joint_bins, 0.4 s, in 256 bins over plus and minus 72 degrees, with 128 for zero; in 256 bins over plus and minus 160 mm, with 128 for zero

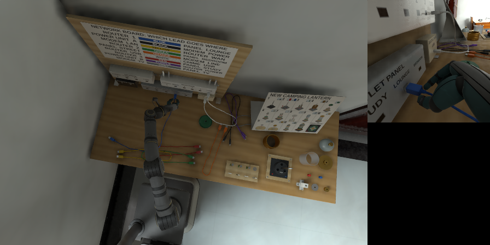R joints -26 61 -6 61 113 -54 -8, 699 93 74, 76 0 -64, 0 -100 1, 7, tips 12 25 103, 13 53 105, 6 38 52. Torso joints 505. Base. Camera 321 -19 1356, 19 2 -98, 18 -98 1

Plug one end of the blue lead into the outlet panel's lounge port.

128 128 128 128 128 128 128 34 129 127 129 128 131 128 128 127 134 128 128 128 128
